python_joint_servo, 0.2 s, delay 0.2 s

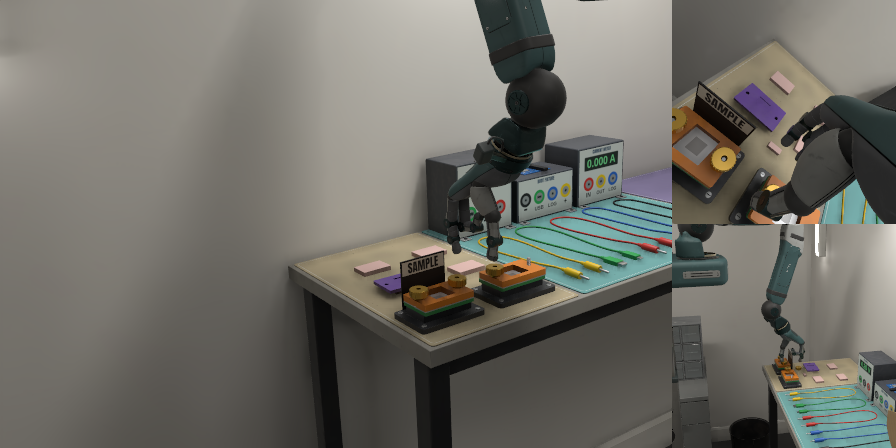R joints -5 77 123 -50 10, 404 49 77, -12 9 -99, 99 -5 -12, 40, tips 15 9 124, 16 84 125, 7 44 74. Torso joints 900. Camera -325 759 430, 80 -52 -29, -56 -82 -8
arm.servo_j([-0.082, 1.341, 2.141, -0.870, 0.168])
arm.gripper.move(0.040)
arm.move_thumb(0.015, 0.009, 0.124)
arm.move_index(0.016, 0.084, 0.125)
arm.move_middle(0.007, 0.044, 0.074)
torso.move(0.900)

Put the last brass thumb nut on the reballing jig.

arm.servo_j([-0.127, 1.289, 2.076, -0.643, -0.068])
arm.move_thumb(0.015, 0.008, 0.124)
arm.move_index(0.015, 0.085, 0.125)
